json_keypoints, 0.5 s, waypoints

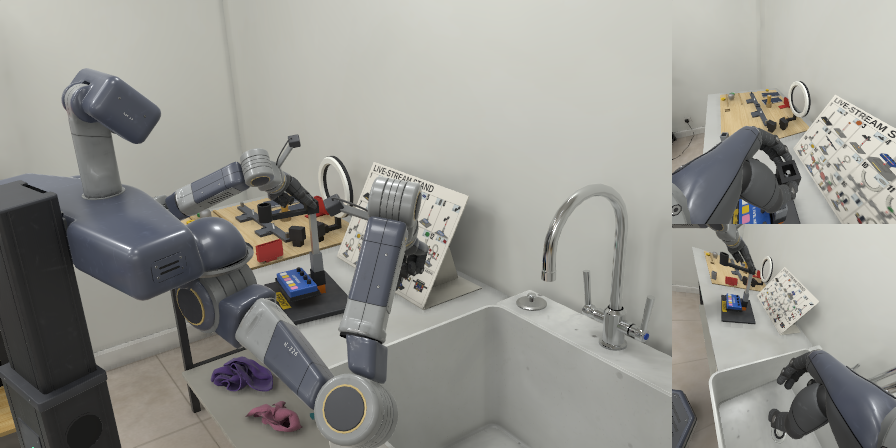R 346 -331 292, -8 16 -98, 91 42 0, 35, tips 15 22 125, 23 71 125, 7 72 125, -10 41 66, -22 39 59. L 641 172 267, 61 -28 -75, -42 -91 0, 25, tips 15 -27 124, 24 -67 125, 6 -68 125, -10 -43 56, -22 -42 51. Base. Camera -461 -1040 828, 65 67 -36, 69 -72 -8
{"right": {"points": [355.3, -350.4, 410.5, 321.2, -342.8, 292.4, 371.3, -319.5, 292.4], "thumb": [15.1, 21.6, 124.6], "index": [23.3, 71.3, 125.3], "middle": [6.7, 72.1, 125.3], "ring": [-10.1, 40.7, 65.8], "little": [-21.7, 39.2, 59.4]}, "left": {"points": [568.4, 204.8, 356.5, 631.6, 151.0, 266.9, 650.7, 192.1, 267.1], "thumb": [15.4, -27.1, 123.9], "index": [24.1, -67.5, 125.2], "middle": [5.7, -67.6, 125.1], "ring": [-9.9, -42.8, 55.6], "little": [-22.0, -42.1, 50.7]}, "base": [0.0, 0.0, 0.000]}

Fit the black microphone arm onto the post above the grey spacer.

{"right": {"points": [355.3, -350.2, 410.6, 321.1, -342.7, 292.5, 371.5, -319.3, 292.4], "thumb": [15.3, 21.8, 124.6], "ring": [-10.1, 40.7, 66.0], "little": [-21.4, 39.3, 58.7]}, "left": {"points": [568.3, 204.6, 299.8, 634.5, 157.5, 210.2, 647.3, 185.2, 210.3], "thumb": [16.5, -39.3, 120.8], "index": [22.6, -60.8, 123.2], "middle": [5.5, -60.7, 122.8], "ring": [-10.0, -43.0, 55.2], "little": [-21.7, -42.2, 50.8]}, "base": [0.0, 0.1, 0.000]}
